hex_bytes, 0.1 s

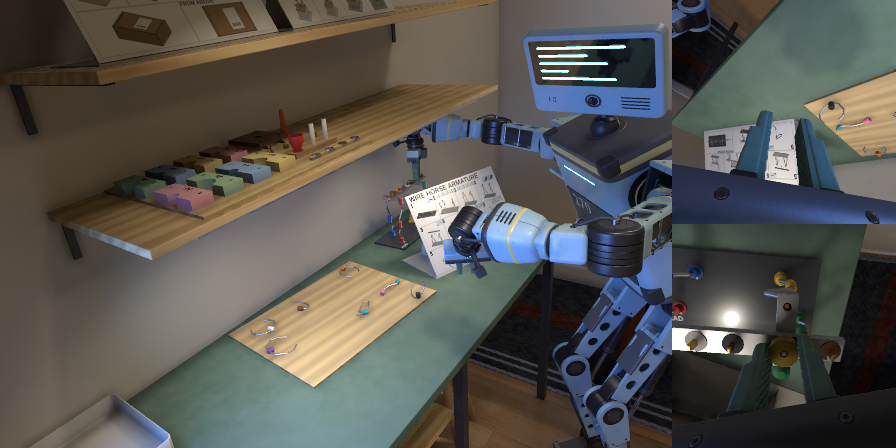R 249 698 1998, -1 100 -1, 35 1 94, 24. L 264 687 1186, 9 84 53, -99 3 12, 22. Base. Camera 916, -5 40 92, 99 12 0

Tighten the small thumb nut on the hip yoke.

80180180080A7E8961FFF800800800800800800CCD800800800
